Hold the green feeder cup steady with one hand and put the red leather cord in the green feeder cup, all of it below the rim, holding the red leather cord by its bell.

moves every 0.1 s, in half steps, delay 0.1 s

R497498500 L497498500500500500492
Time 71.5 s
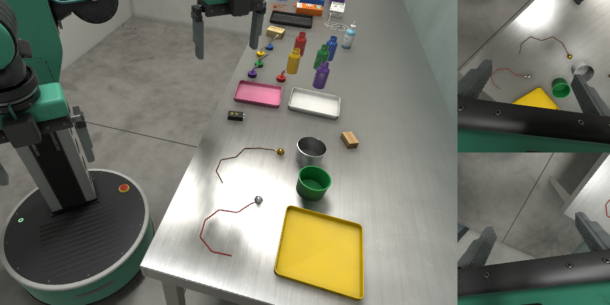C545 R438596330500600501589500545110e351546295 L506577396501600500589499545110e499524488

R500500503501502499500 L501502499500502500500
R503504505504504498500 L508508497500506500500
R510512509510508498500 L519520490500514500500
R521520513517514499500 L533532484500522500500
R528526517521518497500 L546544479499530499500
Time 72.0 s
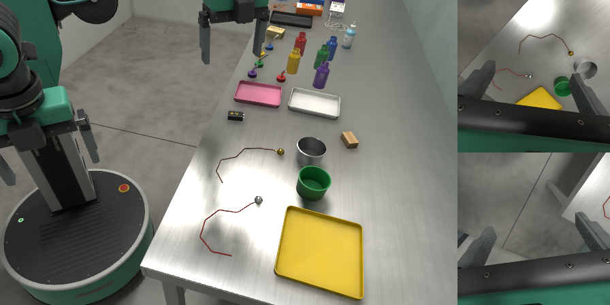C545 R440598331501600506591496540110e352548295 L509580394500600500593500537102e501526487

R532530521525522496500 L554552473499534499500
R534532522528524496500 L557554473500536500500
R534532522528524496500 L557556473500538500500
R535532524528524496500 L558556471499538499500
R535532524528524496500 L559554473499538499500
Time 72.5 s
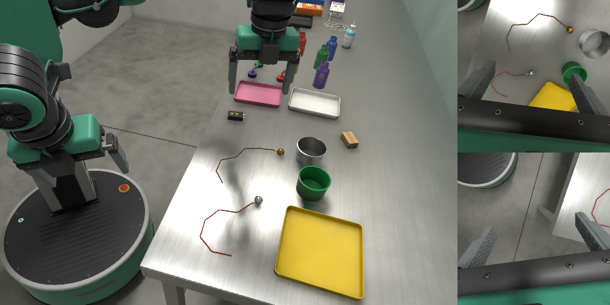C545 R450607336508595529597486518110e355560295 L525595386500600501600500505102e510535479

R537532522527524494500 L559554473499538499500
R535530521527524494500 L558554471499536499500
R535530521528524496500 L557554473499536499500
R535530521528524496500 L558556471499538499500
R538530521527524494500 L559556473499538499500
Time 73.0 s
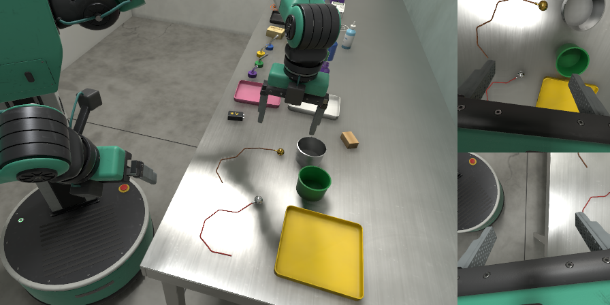C545 R461616342521584550598482491110e358575295 L542611378499600501595501470102e516538467

R538528521527524494500 L559554473499538499500
R536528519528524496500 L557552473497536497500
R534526519525522496500 L554550473497534497500
R531524517522520496500 L545542476499530499500
R525518514520516496500 L536532481499524499500
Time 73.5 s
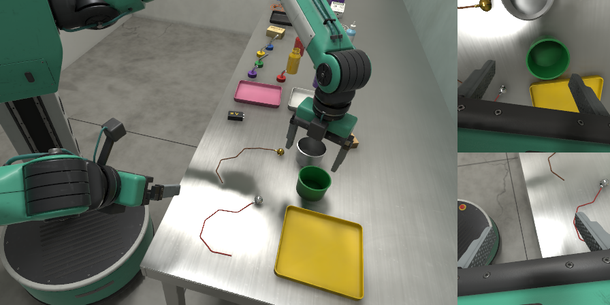C545 R471624347536569563592483465110e359590298 L558627370500600501579501439102e519540452

R516512509513512498500 L522518487499516499500
R509506505507508498500 L510506492499508499500
L503500497
L499498501
hold
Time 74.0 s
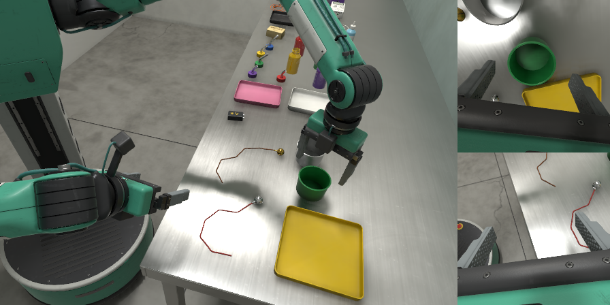C545 R475627348542562566589485457110e359596300 L562631367500600500573500431102e521542445

hold
hold
hold
R496498502
R495498503 L495494503
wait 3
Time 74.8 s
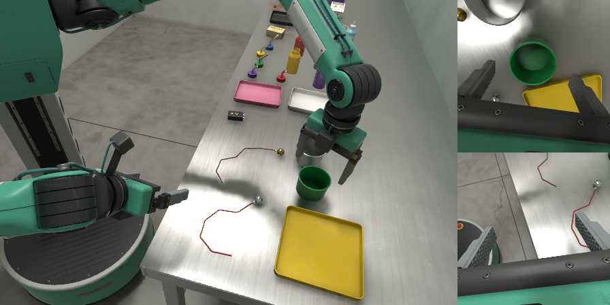C545 R475627348542563566589485457110e359596300 L562631368500600500573500431102e521542445

L496508499
R497496500 L494520497500502500500
L491532498
L491542498
L493544499
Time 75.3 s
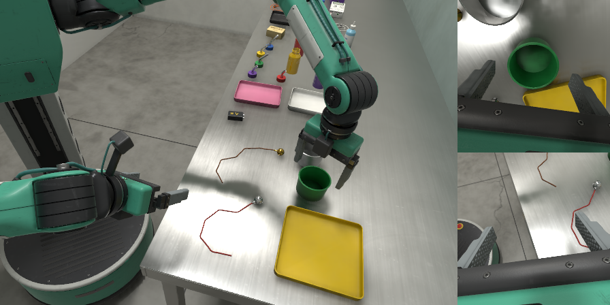C545 R475627348542563566589485457110e359596300 L561635367500600500572500431102e521543444

L497538500
L497526500
L497516500
L497504500
hold
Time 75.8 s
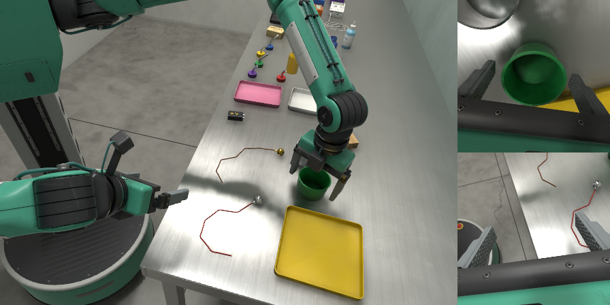C545 R475627348542563566589485457110e359596300 L561645367500600500572500431102e522546440

hold
L496498502499500499465
hold
hold
L499496501
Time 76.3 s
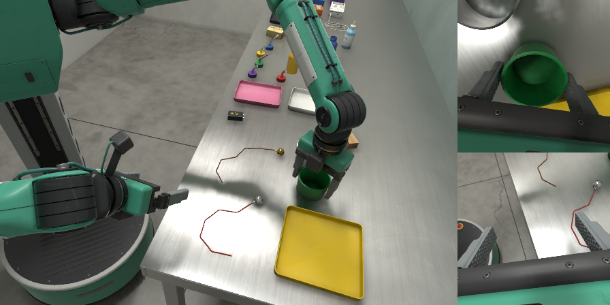C545 R475627348542563566589485457110e359596300 L561645367500600499572499431074e522547441

hold
L497496500500500500492
hold
hold
L497492503
R500500503503502500500 L497486503
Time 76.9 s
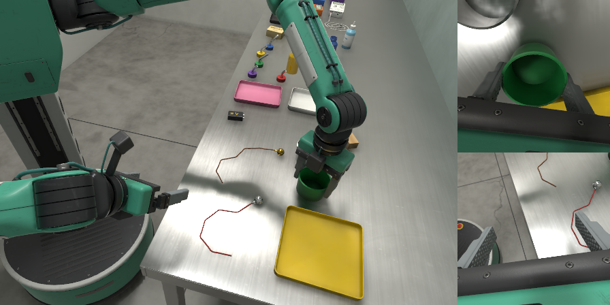C545 R475627348542563566589485457110e359596300 L561645367500600500572500431074e522547441

R503502503504504498500 L493474502
R506506505507506498500 L484460499
R509508505508506500500 L467454498
R510508507510508498500 L445458496
R513508506510510498500 L423470493
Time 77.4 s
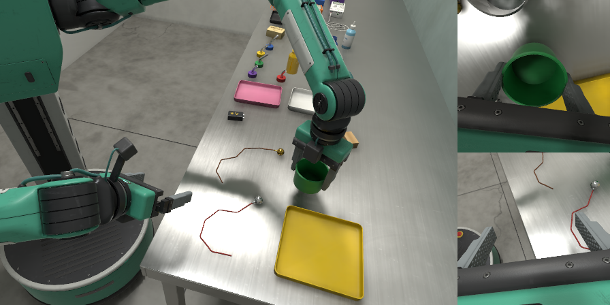C545 R477628349546558567587487452110e359599301 L556637366500600499572499431074e521544445

R515510508510510498500 L406484491
R515508508510510498500 L393492490e493476496
R513508506510510498500 L390496490501500501500
R513508506511510497500 L390496490
R513510506511508497500 L390498490
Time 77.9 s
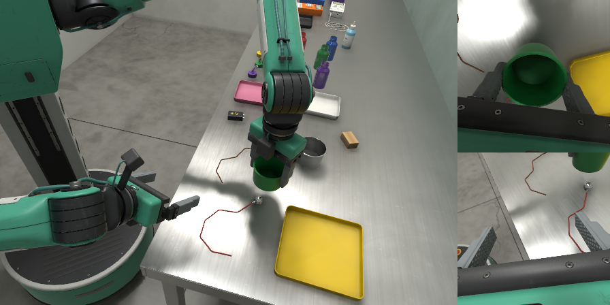C545 R482631351553551568582491443110e359605303 L530634364501600500572499431074e519537447

R513510506510508498500 L390498490
R513508506510510498500 L395498491
R513510506510510498500 L405504492
R513510506510510498500 L422516494
R512508505510508498500 L446526494
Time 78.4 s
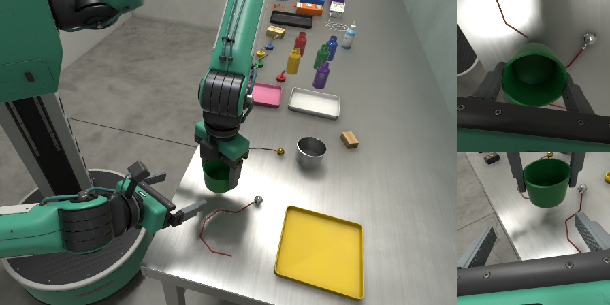C545 R486635352559543568576496436110e360611306 L503636362501600500572499431074e517531441

R509506505508506500500 L470532497
R509504505506506500500 L486532501
R506502505504506498500 L493526502
R502502504504504498500 L496518502
R500500500 L497510500
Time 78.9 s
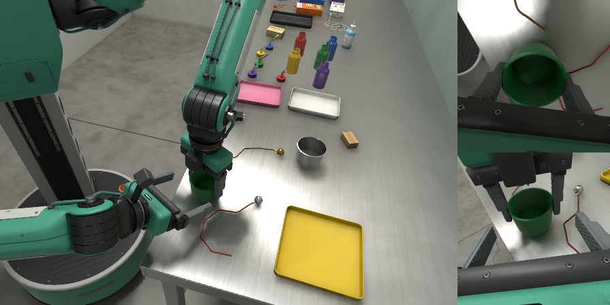C545 R489636353564538567573499431110e361615309 L497644362500600500572500431074e517532433

L499504501
hold
hold
hold
L497498500500500500525
hold
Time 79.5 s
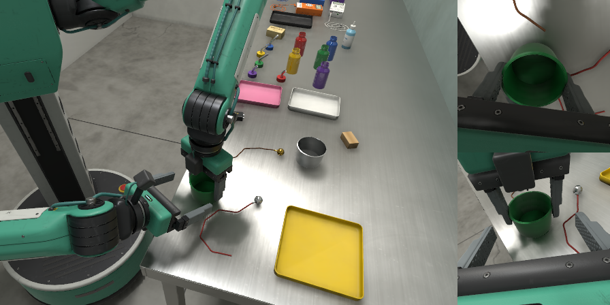C545 R489637353564538567572500431110e361616309 L497645362500600500572500431074e517532432

hold
hold
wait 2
L497492500
L497482500
R497498503 L500470500
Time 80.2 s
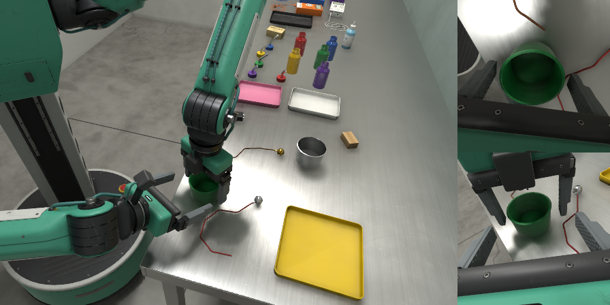C545 R489637353564538567572500431110e361616309 L497644361500600500572500431099e517532432

R499500504 L504456501
R502504510 L517452499
R510512519 L537460498501502499500
R520520531 L559480494
R529528542 L579498490500502500500
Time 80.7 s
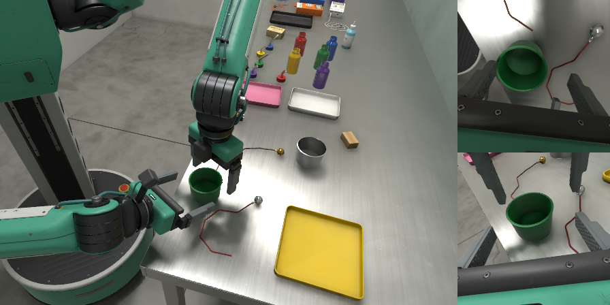C545 R491639356564538567572500431110e362617311 L503634361500600500572500430099e516530439

R529530542 L587510490500502500500
R525524538 L586512491
R518514527 L570512493500502497500
R511506518 L554508494
R503500508 L534502495499502499500
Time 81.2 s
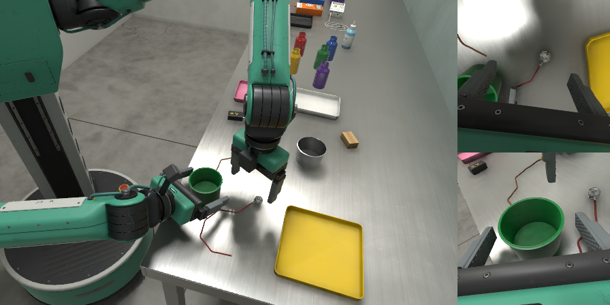C545 R499645365564538567572500431110e370620319 L525637358500600500570500429099e519535439

L517500496
L506498500
hold
hold
hold
R497498500503500500460 L496510499500500500460
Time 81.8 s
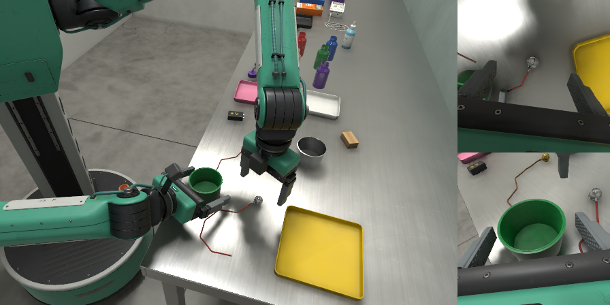C545 R499646366564538567572500431110e371620320 L529638357500600500570500428099e519537438

R497498500503500500460 L494522497500500500460
R499498501500500500468 L493534499500500500460
L494540500500500500467
L496536502
L496526502
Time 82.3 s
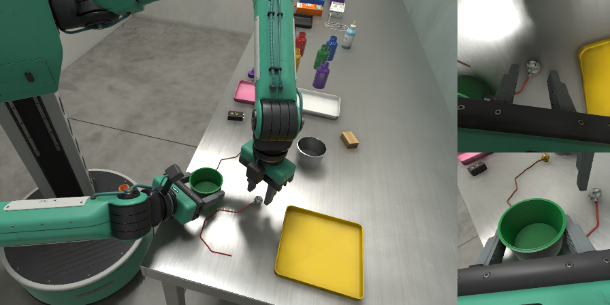C545 R499646366564537567572500431072e371620320 L528645356500600500570500428036e520539435

R496498502500500500493 L496516502
L497508500
L499502501
R497498500
hold
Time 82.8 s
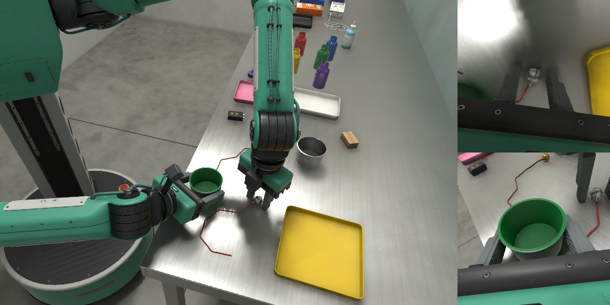C545 R499646366564537567572501431072e371620320 L528650356500600500570500428036e520541433

hold
L497498500500500500464
hold
hold
hold
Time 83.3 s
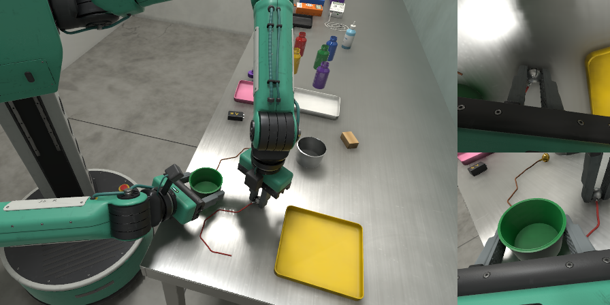C545 R499646366564537567572501431072e371620320 L528650356500600500570500428018e520541433

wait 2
L497494500
L497490500
L497480503
L496468504
L495456506
L495444506
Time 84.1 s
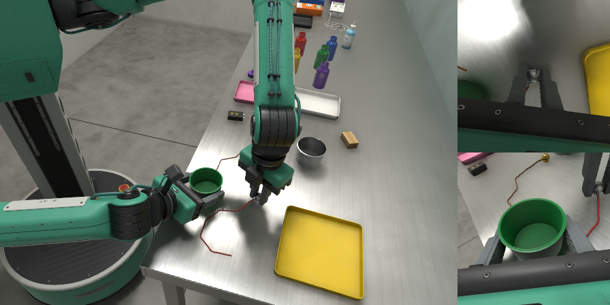C545 R499646366564537567572501431072e371620320 L528646357500600500570500428018e520540435

L493430507
L492416509
L492408512
L491406513
L492408512
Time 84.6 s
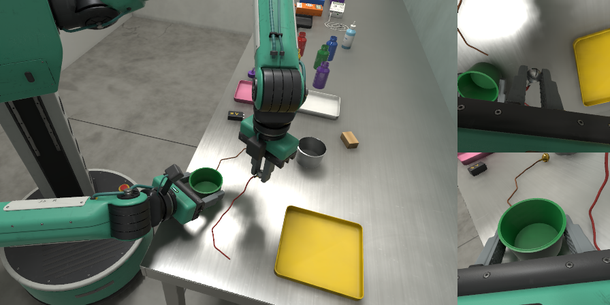C545 R499646366564537567572501431072e371620320 L527627359500600500570500429018e518534445

L491416510
L492426509
L495436506e489478506
L496442504
L496448504
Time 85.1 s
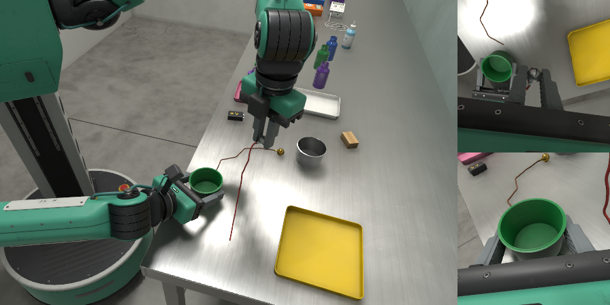C545 R499646366564537567572501431072e371620320 L526605361500600500570500429018e515528452

L497450503
L497448500
L493446502
L487444502
L476446503
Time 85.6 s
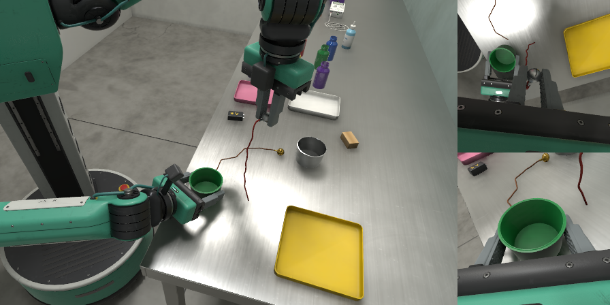C545 R499646366564537567572501431072e371620320 L525591362500600500570500429018e513524454

L465448503
L456454504
L451458507
L448468507
L446478506
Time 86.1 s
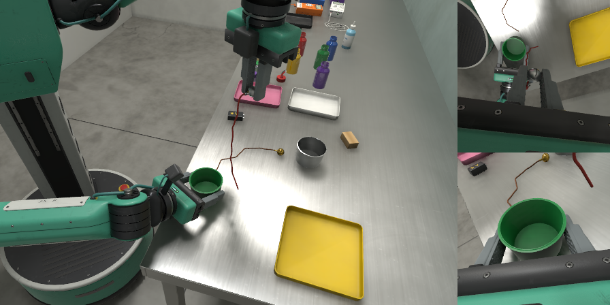C545 R499646366564537567572501431072e371620320 L516579363500600500570500429018e509519456

L449488506
L455494505
L466498505
L476498503
L486498501
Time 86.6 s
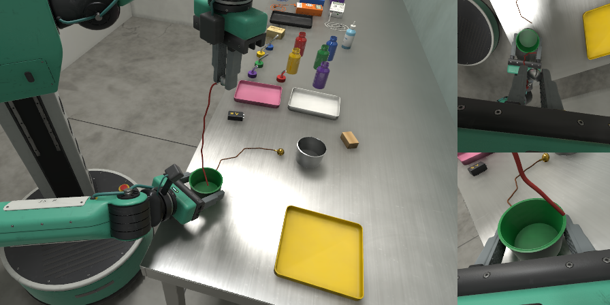C545 R499646366564537567572501431072e371620320 L505576364500600500570500429018e507517458

hold
hold
hold
hold
hold
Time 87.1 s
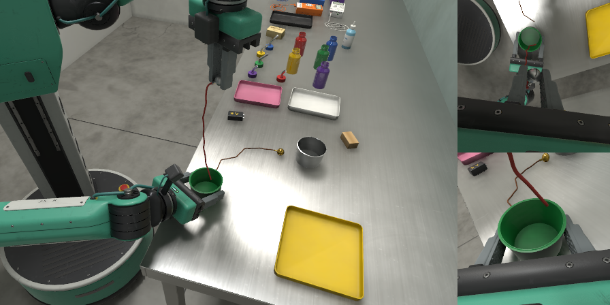C545 R499646366564537567572501431072e371620320 L503576364500600500570500429018e507516458

hold
L493500505
L489506509
L486516512
L485528514
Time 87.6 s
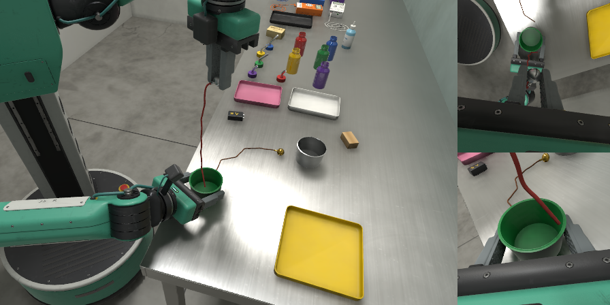C545 R499646366564537567572501431072e371620320 L502577365500600500570500429018e507517459

L489542509
L496552502
L501560496
L505564491
L504564490
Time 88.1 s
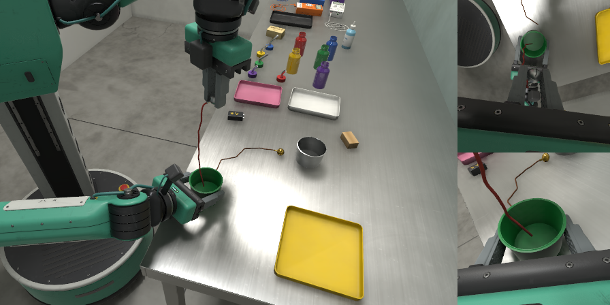C545 R499646366564537567572501431072e371620320 L501589366500600500570500429018e510521458

L502564491
L500566497
L497568500
L496568502
L497566500
